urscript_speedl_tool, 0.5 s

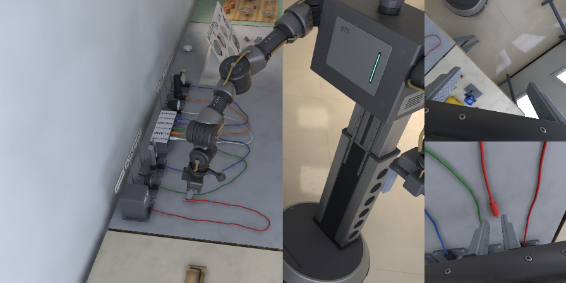R -81 1054 842, -26 97 1, -2 0 -100, 20. L 405 625 459, 0 100 0, 48 0 -87, 110. Camera 1956, 0 69 72, 100 0 0

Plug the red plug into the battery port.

speedl(in_tool([0.019, 0.000, 0.066, -0.01, 0.00, -0.02]), a=5) # right
rq_move(208) # right
speedl(in_tool([0.000, 0.000, 0.000, 0.00, 0.00, 0.00]), a=5) # left
rq_move(0) # left
